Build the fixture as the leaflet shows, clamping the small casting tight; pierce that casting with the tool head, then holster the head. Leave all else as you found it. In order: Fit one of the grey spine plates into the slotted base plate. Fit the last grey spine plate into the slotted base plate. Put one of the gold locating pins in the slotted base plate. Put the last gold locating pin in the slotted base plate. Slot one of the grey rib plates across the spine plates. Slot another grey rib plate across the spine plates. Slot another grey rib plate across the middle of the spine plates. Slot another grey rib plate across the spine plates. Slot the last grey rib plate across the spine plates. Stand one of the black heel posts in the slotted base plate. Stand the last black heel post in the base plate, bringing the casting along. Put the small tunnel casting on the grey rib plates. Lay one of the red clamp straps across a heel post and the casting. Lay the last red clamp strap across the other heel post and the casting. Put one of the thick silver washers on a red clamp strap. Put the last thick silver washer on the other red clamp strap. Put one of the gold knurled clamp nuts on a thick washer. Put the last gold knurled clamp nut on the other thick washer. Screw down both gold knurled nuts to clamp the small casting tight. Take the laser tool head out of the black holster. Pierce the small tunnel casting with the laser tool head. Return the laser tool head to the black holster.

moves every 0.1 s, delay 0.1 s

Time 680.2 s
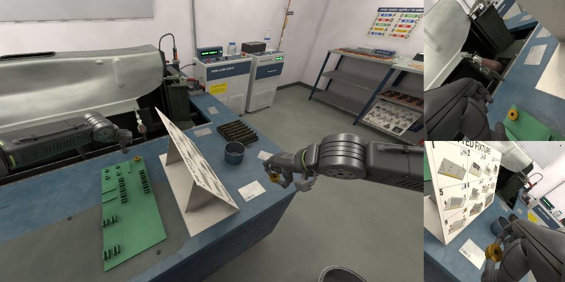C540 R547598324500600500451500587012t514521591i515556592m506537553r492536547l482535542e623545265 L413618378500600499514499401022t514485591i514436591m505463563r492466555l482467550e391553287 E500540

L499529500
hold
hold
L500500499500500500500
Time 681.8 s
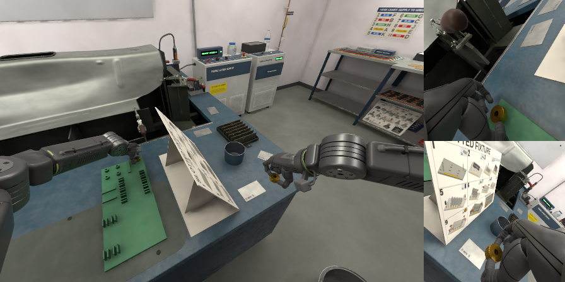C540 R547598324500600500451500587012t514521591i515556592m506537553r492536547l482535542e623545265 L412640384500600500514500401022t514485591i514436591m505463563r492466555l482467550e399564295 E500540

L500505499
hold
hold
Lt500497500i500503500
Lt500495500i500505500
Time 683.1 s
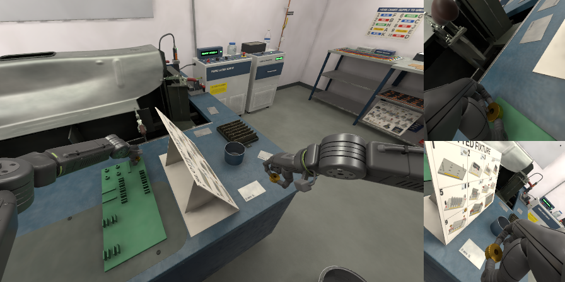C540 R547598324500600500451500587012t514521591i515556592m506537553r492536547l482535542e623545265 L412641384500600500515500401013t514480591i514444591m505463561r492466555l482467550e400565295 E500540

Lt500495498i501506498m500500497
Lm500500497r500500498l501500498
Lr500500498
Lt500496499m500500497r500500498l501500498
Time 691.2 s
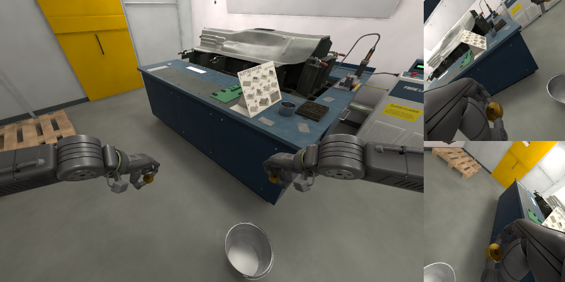C540 R547598324500600500451500587012t514521591i515556592m506537553r492536547l482535542e624545265 L454598324500600501450500414012t514478591i514444592m505462552r491464547l482465543e379548262 E500540

B463457537
B464459536
B465461534
B467463532
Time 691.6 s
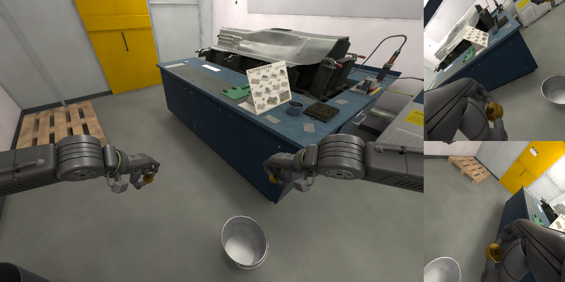C540 R547598324500600500451500587012t514521591i515556592m506537553r492536547l482535542e624545265 L454598324500600501450500414012t514478591i514444592m505462552r491464547l482465543e378548263 E500540

B470465530
B471467529
L500500500 B473470527
Le502495501 B475472525
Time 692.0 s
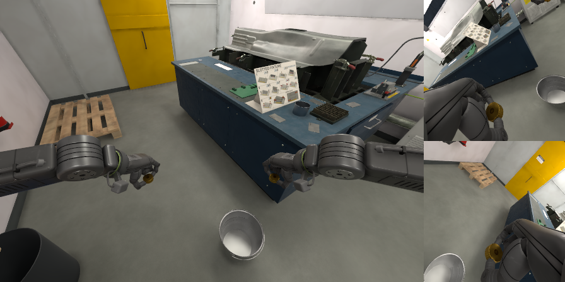C540 R547598324500600500451500587012t514521591i515556592m506537553r492536547l482535542e623545265 L454598324500600500450500414012t514478591i514444592m505462552r491464547l482465543e378548263 E500540

B477474522
B479477520
B482480518
B484482516
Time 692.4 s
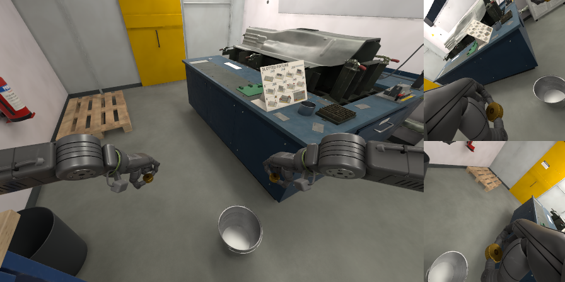C540 R547598324500600500451500587012t514521591i515556592m506537553r492536547l482535542e623545266 L454597324500600501450500414012t514479591i514444592m505462552r491464547l482465543e378546265 E500540

B486484514
B488487512
B490490509
B493493506
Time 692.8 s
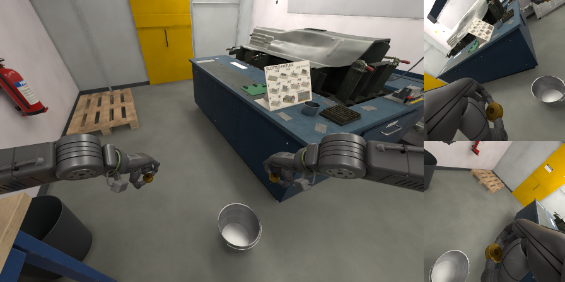C540 R547598324500600500451500587012t514521591i515556592m506537553r492536547l482535542e623545265 L454597324500600501450500414012t514479591i514444592m505462552r491464547l482465543e377546265 E500540

B496495504
B498497502
hold
hold
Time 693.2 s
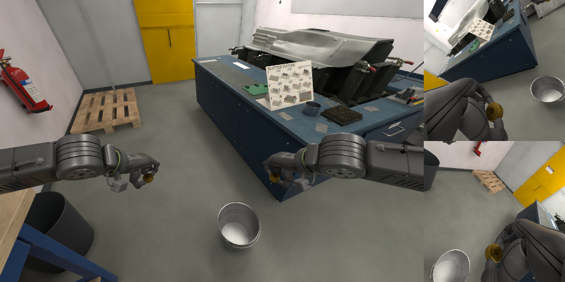C540 R547598324500600500451500587012t514521591i515556592m506537553r492536547l482535542e622544265 L454598324500600500450500414012t514479591i514444592m505462552r491464547l482465543e377546266 E500540

hold
hold
B501497500
B502492501
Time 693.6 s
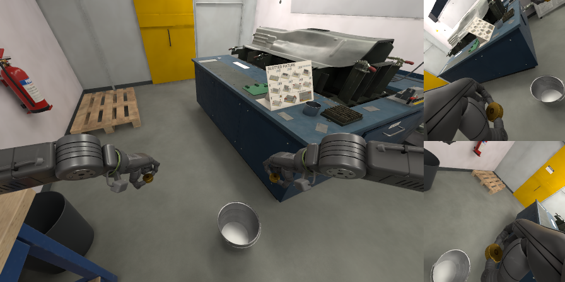C540 R547598324500600500451500587012t514521591i515556592m506537553r492536547l482535542e623545266 L454598324500600501450500414012t514479591i514444592m505462552r491464547l482465543e378546266 E500540

B503487502
B504483502
B505479503
Lt499497499 B507474503
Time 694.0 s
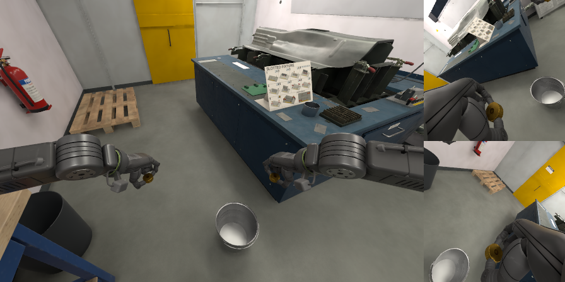C540 R547598324500600500451500587012t514521591i515556592m506537553r492536547l482535542e624545266 L454598324500600500450500414012t514479591i514444592m505462552r491464547l482465543e379546266 E500540

B508469504
B509465504
B509461505
B511457505
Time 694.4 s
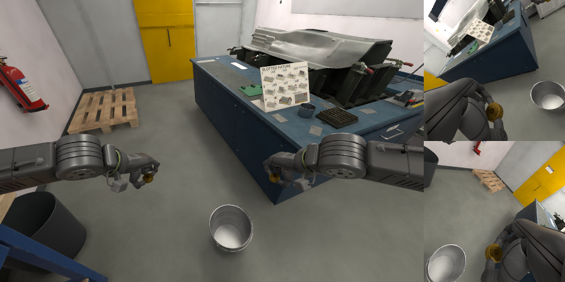C540 R547598324501600500451500587012t514521591i515556592m506537553r492536547l482535542e623544265 L454598324500600500450500414013t514479591i514445592m505462552r491464547l482465543e378546266 E500540

B512453506
B513450506
B513446507
B514443507
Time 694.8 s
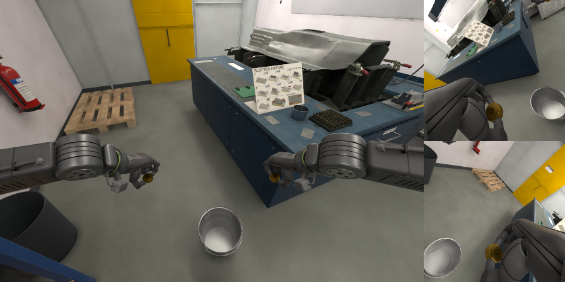C540 R547598324500600500451500587012t514521591i515556592m506537553r492536547l482535542e626544266 L454598324500600500450500414013t514479591i514445592m505462552r491464547l482465543e380546266 E500540

B515440507
B516438507
B517436508
B517433508
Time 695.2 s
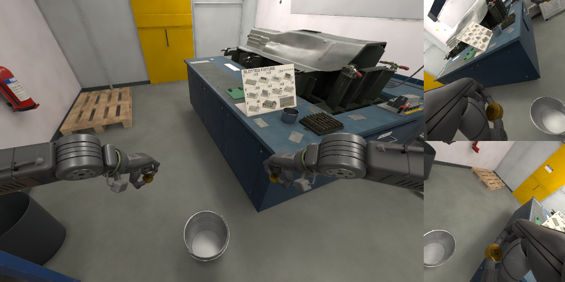C540 R547598324500600500451500587012t514521591i515556592m506537553r492536547l482535542e626545267 L454598324500600501450500414013t514479591i514445592m505462552r491464547l482465543e381546267 E500540

B517431509
B518430509
B519429509
B519427509
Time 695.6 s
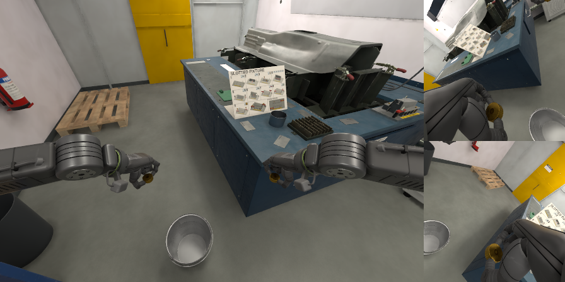C540 R547598324500600500451500587012t514521591i515556592m506537553r492536547l482535542e626545267 L454597324500600501450500414013t514479591i514445592m505462552r491464547l482465543e381546267 E500540

B518427509
B518427509
B519427509
B519427509
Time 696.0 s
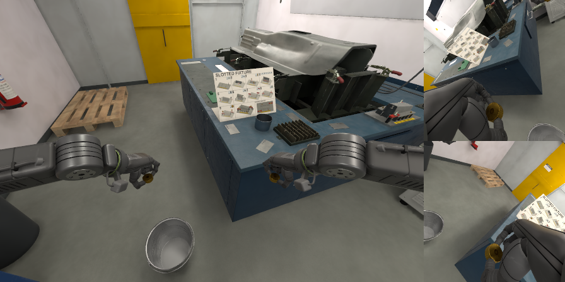C540 R547598324500600500451500587012t514521591i515556592m506537553r492536547l482535542e626545267 L454597324500600501450500414013t514479591i514445592m505462552r491464547l482465543e381546267 E500540

B518427509
B518428509
B518430508
B518432508
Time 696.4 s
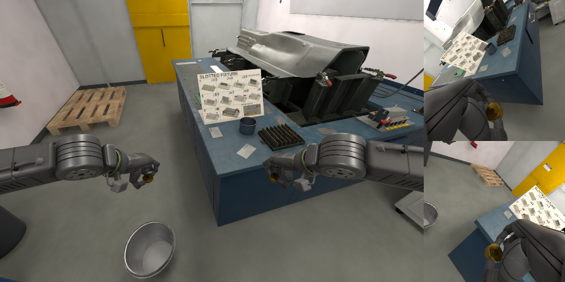C540 R547598324500600500451500587012t514521591i515556592m506537553r492536547l482535542e626545267 L454597324500600500450500414013t514479591i514445592m505462552r491464547l482465543e381546266 E500540

B517433508
B516435508
B516437508
B516440508
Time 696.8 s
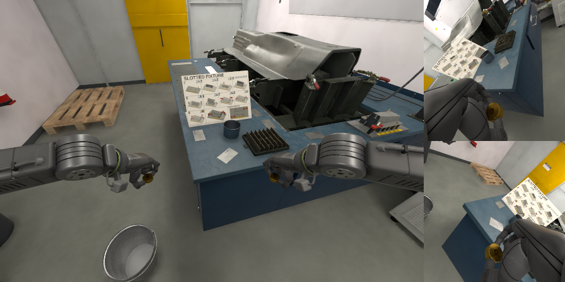C540 R547598324500600500451500587012t514521591i515556592m506537553r492536547l482535542e626545266 L454598324500600500450500414013t514479591i514445592m505462552r491464547l482465543e380546266 E500540

B515443507
B513446506
B512450506
B512454506
